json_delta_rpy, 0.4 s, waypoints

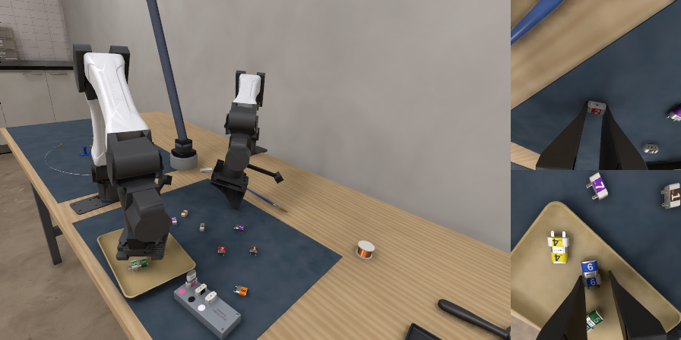R 343 -330 17, -9 13 -99, 70 71 3, 33. L 347 -70 13, -20 -16 -97, 64 -76 0, 21. Camera 813 -586 439, -57 71 -41, 76 65 8

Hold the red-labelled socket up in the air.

{"right": {"position": {"x": -0.6, "y": -0.6, "z": 4.1}, "rotation": {"roll": -0.6, "pitch": 0.5, "yaw": 0.2}}, "left": {"position": {"x": 0.4, "y": -0.5, "z": 0.8}, "rotation": {"roll": -0.2, "pitch": -0.1, "yaw": -0.2}, "grip": 0.15}}
